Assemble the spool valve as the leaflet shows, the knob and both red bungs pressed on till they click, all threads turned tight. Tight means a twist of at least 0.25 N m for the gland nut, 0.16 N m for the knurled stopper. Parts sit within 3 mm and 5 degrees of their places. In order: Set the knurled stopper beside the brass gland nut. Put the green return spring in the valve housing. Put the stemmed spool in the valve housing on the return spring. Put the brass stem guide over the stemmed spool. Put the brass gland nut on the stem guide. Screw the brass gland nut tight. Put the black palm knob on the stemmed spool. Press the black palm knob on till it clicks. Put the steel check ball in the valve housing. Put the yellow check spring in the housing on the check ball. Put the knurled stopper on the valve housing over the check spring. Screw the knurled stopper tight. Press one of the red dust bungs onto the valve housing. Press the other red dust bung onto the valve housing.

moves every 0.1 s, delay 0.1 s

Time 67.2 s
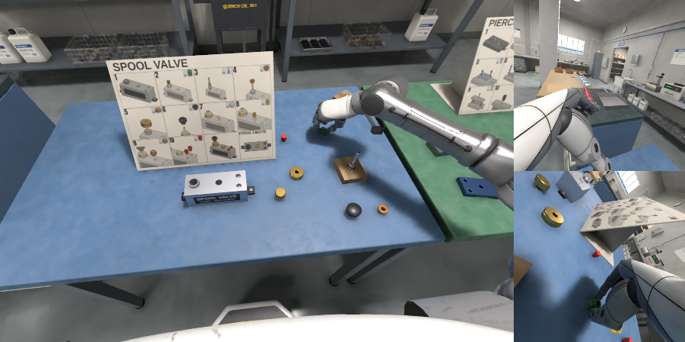C554 R556639395501594534401496516006t516533634i517565636m507547580r489543572e626588303 L364562309486566574598518503104t509510633i525388635m506387635r489387631e348556204 E494554

Rt501510497i502490496m500500496r500500497
Rt501512497r500500497
Rt501512497i502489497m500500497r500500497
Rt501511497i501490497m500500497r500500497
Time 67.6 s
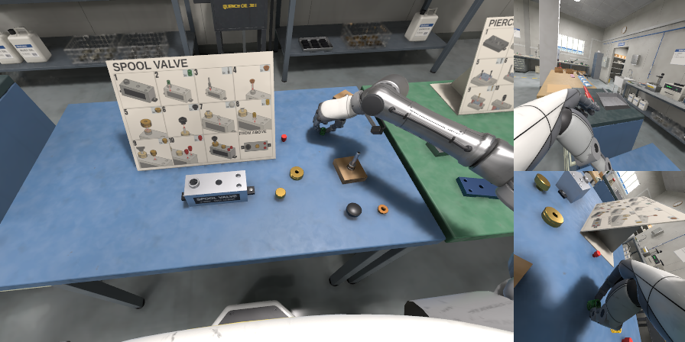C554 R556639395501594534401496516005t516534634i517564635m507547577r489543569e626587303 L364562309486566574598518503104t509510633i525388635m506387635r489387631e348556204 E494554

Rt501511497m500500497r500500497
Rt500511497m500500497r500500497
R499488498t501511497m500500497r500501497
R496474495500499500500t501511497m500500497r500501497
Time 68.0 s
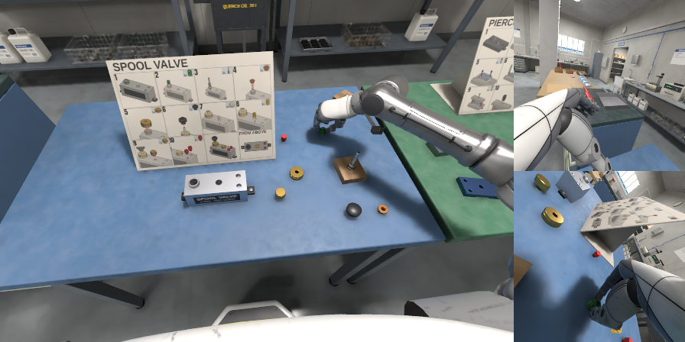C554 R556639395501594533401496516005t516535634i517564635m507548573r489544565e627587303 L364562309486566574598518503104t509510633i525388635m506387635r489387631e348556204 E494554

R486472486500497500500t501511497m500500497r500501497
R473478475500495500500t501511497m500500497
R465485470500493500500t501511497m500500497r500501498
R462490469500492500500t501511497m500501498
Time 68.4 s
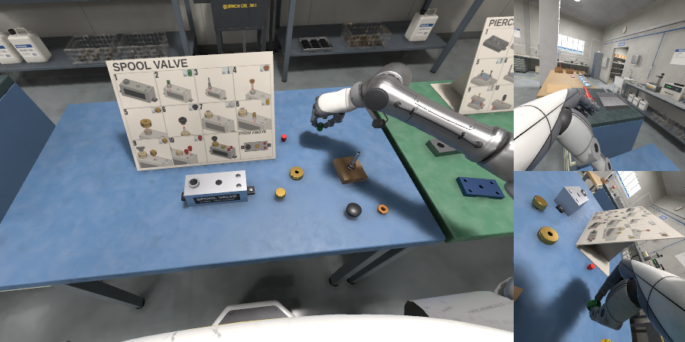C554 R547628388500594534401496510005t516535634i517564635m507548570r489545561e628584303 L364562309486566574598518503104t509510633i525388635m506387635r489387631e348556204 E494554

R460492469500492500500t501511497r500502499
R459492470500492501500t501511497m500501499
R459492471499492501500t501511497
R458493472499492500500t501511497
